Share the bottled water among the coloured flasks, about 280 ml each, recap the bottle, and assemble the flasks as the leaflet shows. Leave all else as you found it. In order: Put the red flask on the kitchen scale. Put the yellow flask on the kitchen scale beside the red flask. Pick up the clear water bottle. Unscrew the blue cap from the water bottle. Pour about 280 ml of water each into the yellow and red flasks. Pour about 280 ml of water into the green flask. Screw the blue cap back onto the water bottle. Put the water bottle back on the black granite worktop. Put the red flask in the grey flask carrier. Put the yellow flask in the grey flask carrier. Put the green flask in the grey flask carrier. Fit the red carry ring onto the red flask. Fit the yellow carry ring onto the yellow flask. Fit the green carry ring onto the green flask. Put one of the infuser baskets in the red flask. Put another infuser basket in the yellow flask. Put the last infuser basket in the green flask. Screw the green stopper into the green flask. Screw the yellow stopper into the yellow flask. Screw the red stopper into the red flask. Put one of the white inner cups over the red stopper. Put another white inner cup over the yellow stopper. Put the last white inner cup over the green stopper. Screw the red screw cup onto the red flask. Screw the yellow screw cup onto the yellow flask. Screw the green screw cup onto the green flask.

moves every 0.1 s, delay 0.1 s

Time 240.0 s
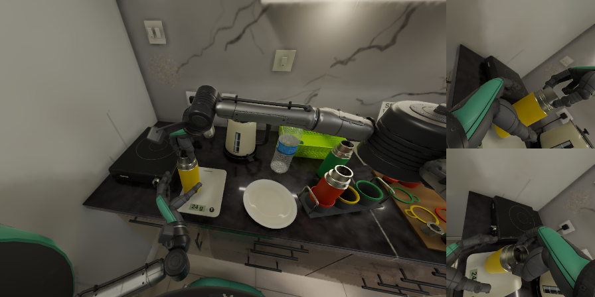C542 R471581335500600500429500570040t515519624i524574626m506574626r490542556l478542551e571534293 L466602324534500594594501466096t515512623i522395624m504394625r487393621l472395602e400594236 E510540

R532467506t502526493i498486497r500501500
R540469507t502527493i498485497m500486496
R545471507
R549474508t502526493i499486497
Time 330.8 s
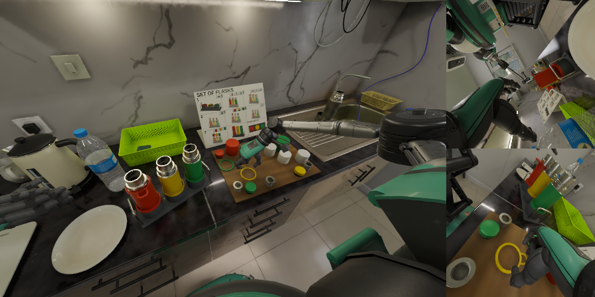C542 R529630362502600496405501470030t516515609i516576608m506544574r490540566l479539559e590546314 L396583301537521591407500538096t515512623i522395624m504394625r487393621l472395602e378548192 E477540

R492502512496484498500i500498500
R494501511497486499500t500501500i500499500
R496501507498490499500t500504499i500497499m500500498r500500499l500501499
R498500503t500501500i500499500m500499500r500500501l500501500
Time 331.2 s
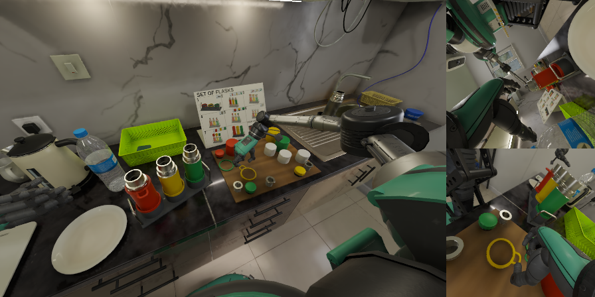C542 R526630367505599491414500449025t516518607i516574608m506544574r490540566l479539559e577549320 L396582301537521591407500538096t515512623i522395624m504394625r487393621l472395602e379548192 E477540

Rt500502499i500497499m500500499r500500499
R500500500500500500500t501500500i500501500m500500501r500500501l500500501
Ri500501500
Rt500500501
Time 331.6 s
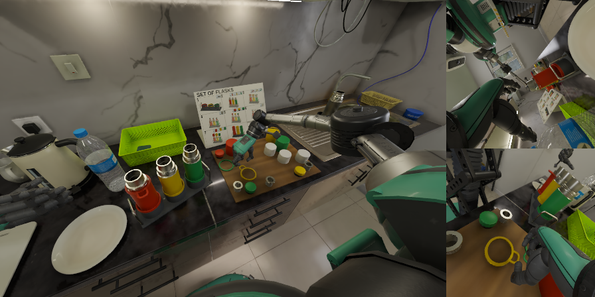C542 R525630367506599491415500448022t517521606i517572607m506544574r490540566l479540559e576550320 L396582301537521591407500538096t515512623i522395624m504394625r487393621l472395602e378548192 E477540

hold
hold
hold
hold
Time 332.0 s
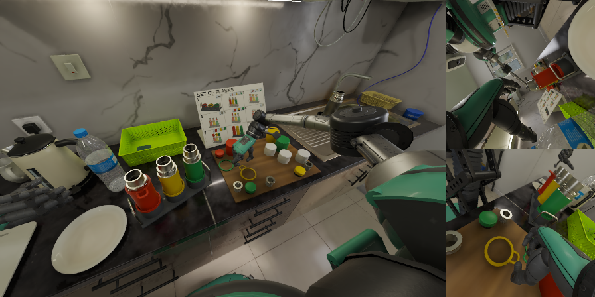C542 R525630367506599491415500448023t516521607i517573607m506544574r490540566l478539560e576550320 L396582301537521590407500538096t515512623i522395624m504394625r487393621l472395602e379548192 E477540

hold
hold
hold
hold
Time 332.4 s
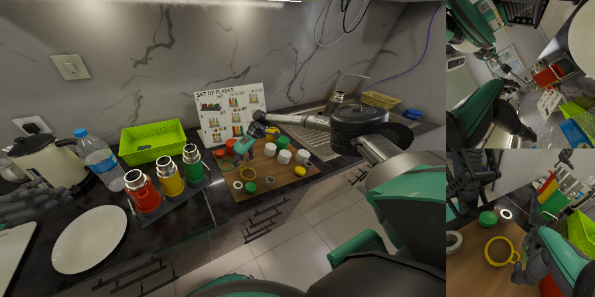C542 R525630367506599491415500448023t516521607i517573607m506544574r490540566l478539560e576550320 L396582301537521590407500538096t515512623i522395624m504394625r487393621l472395602e379548192 E477540

hold
hold
hold
hold
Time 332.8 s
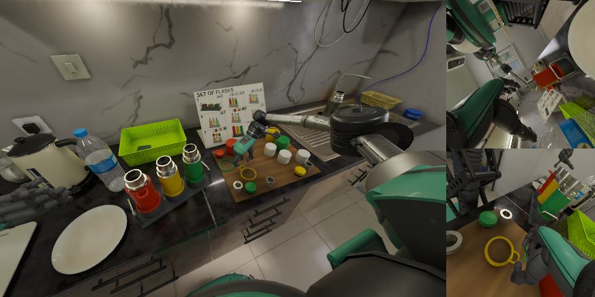C542 R525630367506599491415500448023t516521607i517573607m506544574r490540566l478539560e576550320 L396582301537521590407500538096t515512623i522395624m504394625r487393621l472395602e379548192 E477540

hold
R500503500500499500500
R499507501500497500500
R499512501500497500500
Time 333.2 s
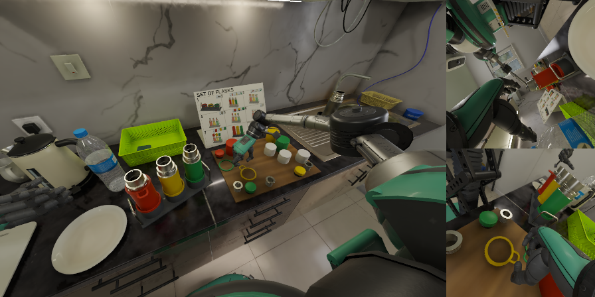C542 R525631367506599491415500447023t516521607i517573607m506544574r490540566l478539560e574551321 L396582301537521591407500538096t515512623i522395624m504394625r487393621l472395602e379548192 E477540

R499516500500498500500
R500516499
R500512499
R501506499
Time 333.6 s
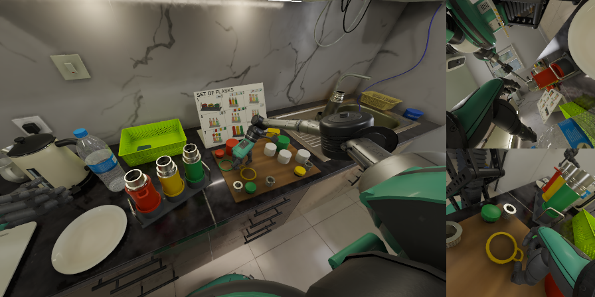C542 R525637367507599491417500445023t516521607i517573607m506544574r490540566l478539560e571554321 L396582301537521590407500538096t515512623i522395624m504394625r487393621l472395602e379548192 E477540

hold
hold
hold
R500500500t500502499i500499500
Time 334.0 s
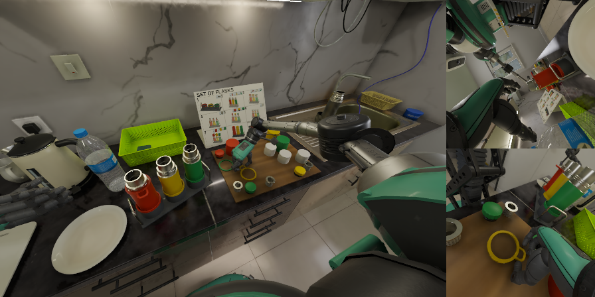C542 R525638367506599491417500445023t516521607i517573607m506544574r490540566l478539560e571554321 L396582301537521590407500538096t515512623i522395624m504394625r487393621l472395602e379548192 E477540

R500501500t501508500i501493501
Rt501512500i501489501
Rt501509500i501491500
Rt500499499i500500499r500500499l500500499
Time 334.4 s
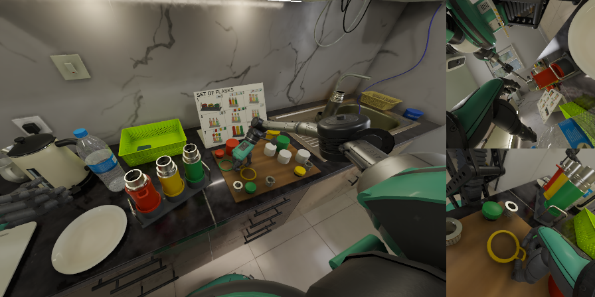C542 R525639367506599491417500445014t517527607i517568609m506544574r490540566l478539560e571555321 L396582301537521590407500538096t515512623i522395624m504394625r487393621l472395602e379548192 E477540

Rt500502497i501498497m500500497r500500497l500500497
Rt500504497i501496497l501500497
Rm500500497r500500497
Rt501506498i501494498m500500497r500500497l501501498
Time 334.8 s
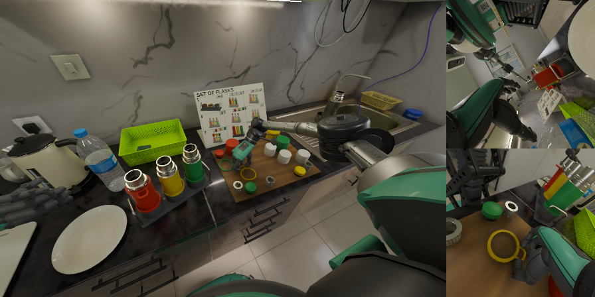C542 R525639367506599491417500445014t517526606i517568607m506544571r490540564l479539557e571555321 L396582301537521590407500538096t515512623i522395624m504394625r487393621l472395602e379548192 E477540

Rm500500497l501500498
R500499500m500500497r500500497l500500498
R499492499t500506498m500500497r500500497l500500498
R499482498500502500500m500500497l500500498
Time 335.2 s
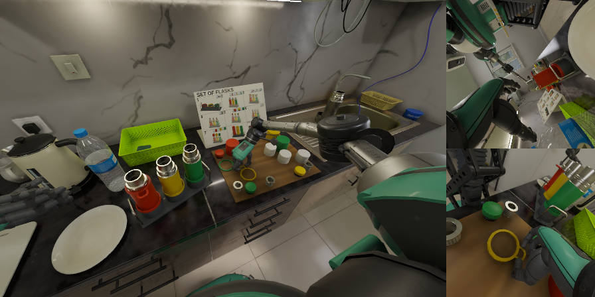C542 R525638367507599491417500445014t518526606i518568607m506544568r490540561l479540555e572554321 L396582301537521590407500538096t515512623i522395624m504394625r487393621l472395602e379548192 E477540

R497475494501508500500m500500497r500501497l500501498e523481497
R494473488500515500500
R491474484500518501500m500501497l500501498
R490478483500519501500
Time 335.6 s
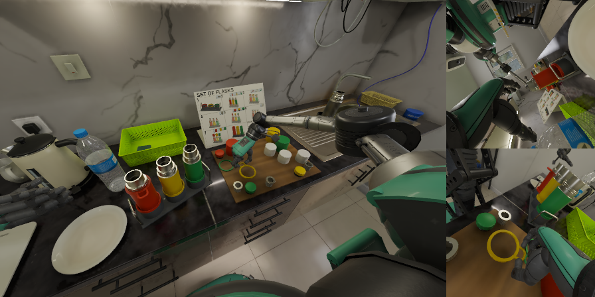C542 R523628364505599491409501458014t518526606i518568607m506544565r490541558l479541552e584546317 L396583301537521590407500538096t515512623i522395624m504394625r487393621l472395602e379548192 E477540

R490482483500519500500r499501499l500501499
R490484484499519500500
R490485484499520501500
R491486484500520501500r500502499
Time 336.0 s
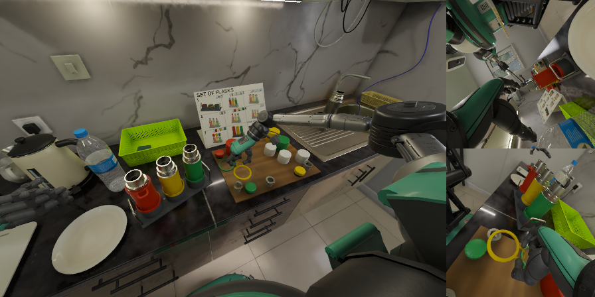C542 R518621357502599490401500485015t518526606i518568607m506545563r490541557l478542551e595542311 L396583301537521590407500538096t515512623i522395624m504394625r487393621l472395602e379548192 E477540

R491486483500519500500
R491487483499519500500e514491488
R490488484499519500500e514489488
R490487484500519500500
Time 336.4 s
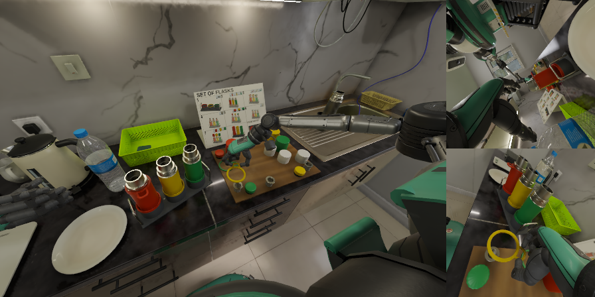C542 R514615350499599490401500514015t518526606i518568607m506545563r490543556l478542551e602538305 L396583301537521590407500538096t515512623i522395624m504394625r487393621l472395602e378548192 E477540

R490488484500519500500
R490486485500520500500
R489487485499520500500
R489487485499520500500
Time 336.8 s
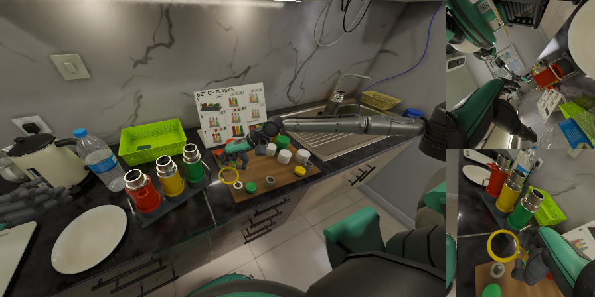C542 R510609343496599491409500541015t518526606i518568607m506545563r490543556l478542551e606536301 L396582301537521590407500538096t515512623i522395624m504394625r487393621l472395602e379548192 E477540

R488487487500520500500
R488487488500519500500
R487487489500519500500
R486487490500520500500
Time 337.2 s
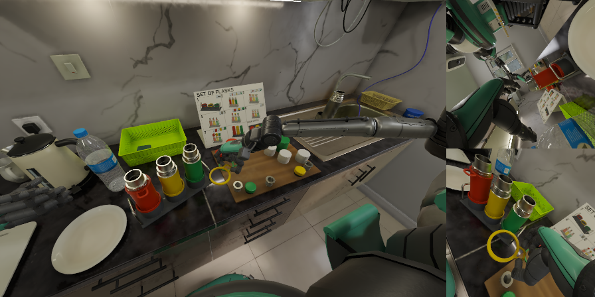C542 R504604337493599492424500565015t518526606i518568607m506545563r490543556l478542551e605535302 L396582301537521590407500538096t515512623i522395624m504394625r487393621l472395602e379548192 E477540

R485487491500520500500
R485487491500520500500
R485487491500520500500
R484487492499519500500e475490520
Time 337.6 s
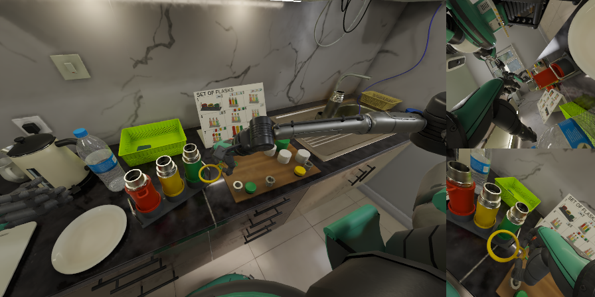C542 R498598333491599495446500584015t518526606i518568607m506545563r490543556l478542551e599533308 L396582301537521591407500538096t515512623i522395624m504394625r487393621l472395602e379548192 E477540

R484487493499519500500e472487521
R483487494500519500500
R482488494500520500500
R482487495500520500500
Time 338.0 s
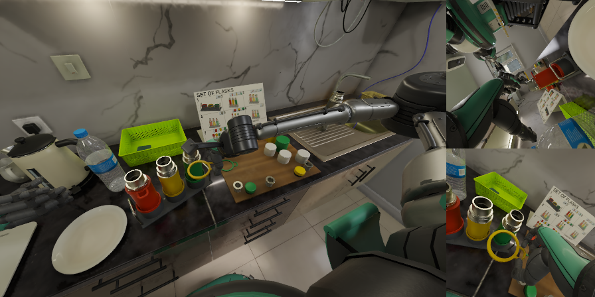C542 R491593331490599497471500596015t518526606i518568607m506545563r490543556l478542551e585529317 L396583301537521590407500538096t515512623i522395624m504394625r487393621l472395602e379548192 E477540

R482487496500519500500
R481487497500519500500
R481487497500519500500
R481487497500519500500
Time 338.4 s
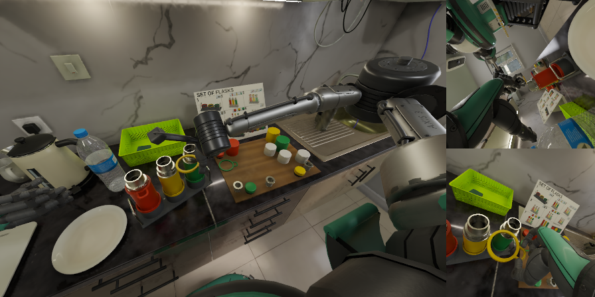C542 R483587329489599500500500600015t518526606i518568607m506545563r490543556l478542551e569526323 L396583301537521591407500538096t515512623i522395624m504394625r487393621l472395602e379548192 E477540

R481488497500519500500e461491506
R481488497500519500500e460490503
R481489496500519500500e461492501
R481489496500519500500e461486497
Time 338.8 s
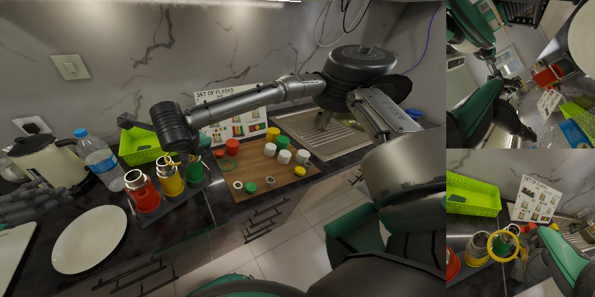C542 R475582328489599503528500596015t518526606i518568607m506545563r490543556l478542551e552522324 L396582301537521591407500538096t515512623i522395624m504394625r487393621l472395602e379548192 E477540

R481492497500519500500e462479493
R481494497500519500500e463475489
R481499497500519500500e463481488
R482506497500518500500e467495491
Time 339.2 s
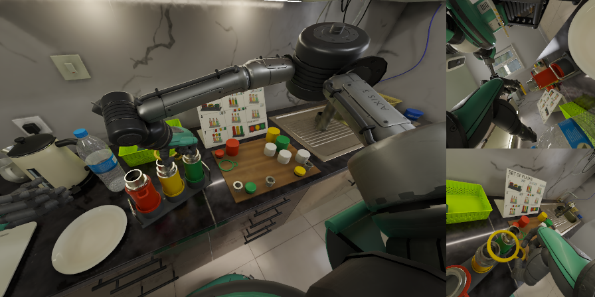C542 R467579327491599506555500584015t518526606i518568607m506545563r490543556l478542551e536514320 L396582301537521591407500538096t515512623i522395624m504394625r487393621l472395602e379548192 E477540

R488513498499513500500e476507496
R495519499499506500500e487512500
R499515500500502500500e495508501
Re498502500
